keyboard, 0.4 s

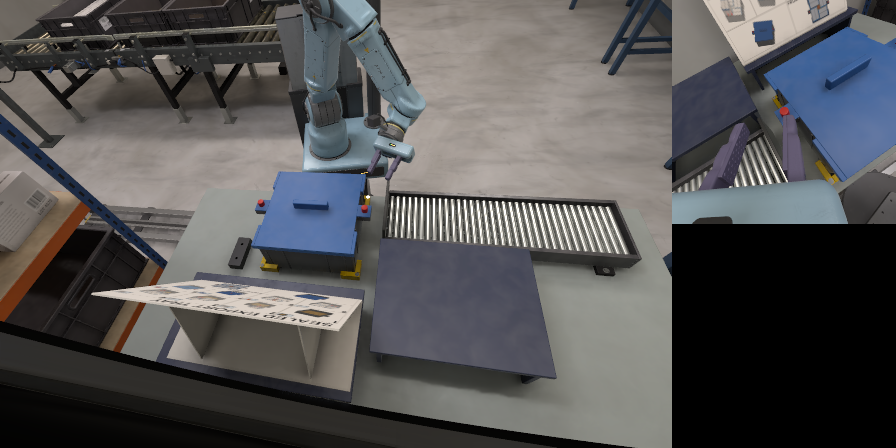R 29 586 597, -52 39 -76, -83 1 56, 41. Base. Camera 813, -9 80 59, 99 12 0

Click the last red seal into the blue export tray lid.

esc
